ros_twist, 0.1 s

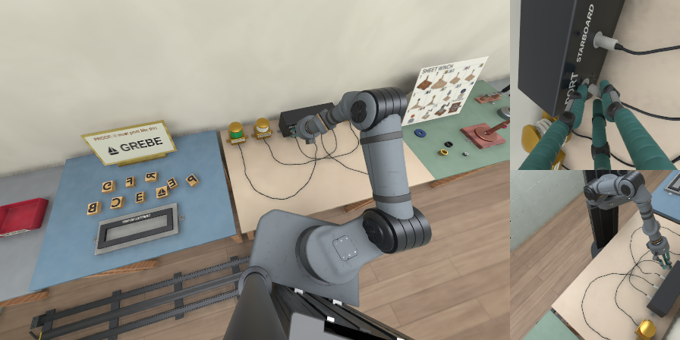R 641 121 63, 46 26 -85, 5 -96 -27, 25. Base. Camera 2 184 796, 45 11 -89, 24 -97 0

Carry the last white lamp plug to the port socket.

twist: {linear: {x: -0.006, y: -0.003, z: -0.004}, angular: {x: 0.07, y: -0.12, z: 0.00}}
gripper: {position: 0.034}
cmd_vel: {linear: {x: 0.000, y: 0.000}, angular: {z: 0.00}}
